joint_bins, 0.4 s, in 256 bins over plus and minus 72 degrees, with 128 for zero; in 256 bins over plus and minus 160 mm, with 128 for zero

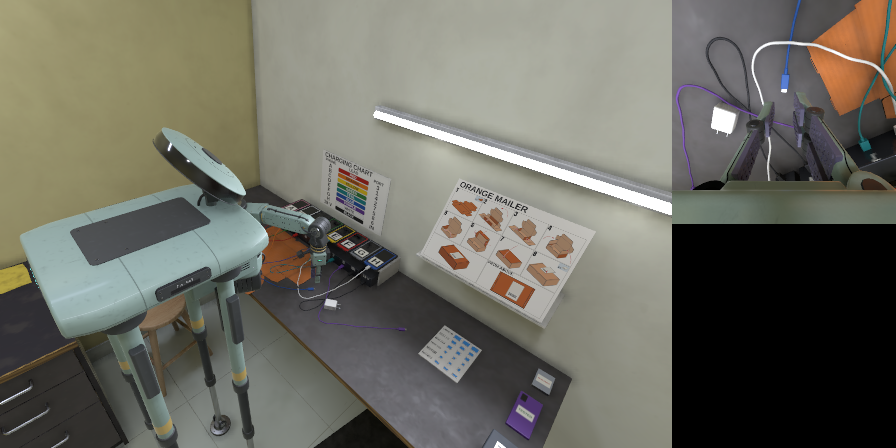R joints -66 93 81 135 -98 -93 -37, 562 -11 835, 1 0 -100, 55 84 0, 24. Torso joints 608. Base. Camera -204 -777 1808, 63 56 -55, 70 -71 8

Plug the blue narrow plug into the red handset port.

128 128 128 129 128 128 129 51 128 128 128 128
